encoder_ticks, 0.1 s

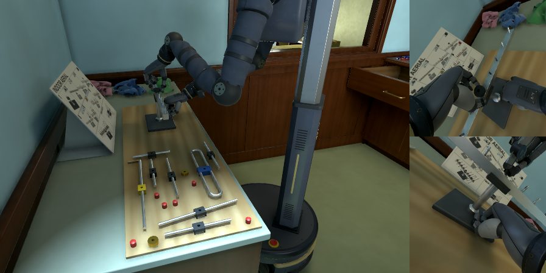R joints 16 -3 -55 68 -11 -24 28, 472 162 791, 26 24 -94, 71 61 35, 0, tips 34 67 99, 20 42 63, 5 40 64, -10 37 58, -22 37 55. L joints 6 23 -16 119 9 -84 27, 482 212 947, -1 -1 -100, -100 -5 1, 18, tips 15 -24 124, 15 -71 125, 6 -44 74, -10 -40 65, -21 -39 60. Torso joints 825. Base. Camera -166 1139 1298, 37 -80 -46, -91 -42 -1
2228,2016,1423,2817,1920,1776,2366,0,34,67,99,20,42,63,5,40,64,-10,37,58,-22,37,55,2120,2306,1865,3397,2155,1096,2357,18,15,-24,124,15,-71,125,6,-44,74,-10,-40,65,-21,-39,60,825,0,0,2048

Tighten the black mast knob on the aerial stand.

2225,2000,1434,2781,1893,1788,2369,0,33,63,105,20,42,64,5,40,64,-10,37,58,-22,37,55,2129,2236,1851,3389,1996,1018,2485,13,15,-28,124,15,-67,125,6,-44,74,-10,-40,66,-21,-39,60,824,0,0,2048
